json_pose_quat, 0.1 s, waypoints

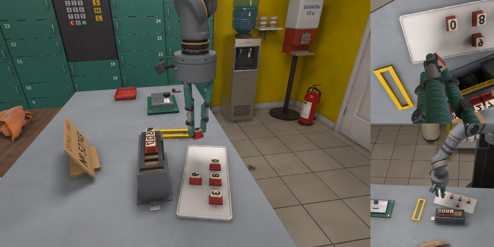R 477 -376 977, 0 -1 -100, -31 95 -1, 26. Camera 580 158 1265, -13 -88 -45, -99 15 -2
{"arm": {"position": [0.477, -0.376, 0.977], "rotation": [0.002, 0.154, -0.988, 0.006], "gripper": 0.026}}

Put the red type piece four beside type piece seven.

{"arm": {"position": [0.491, -0.363, 0.996], "rotation": [0.002, 0.376, -0.927, 0.004], "gripper": 0.021}}
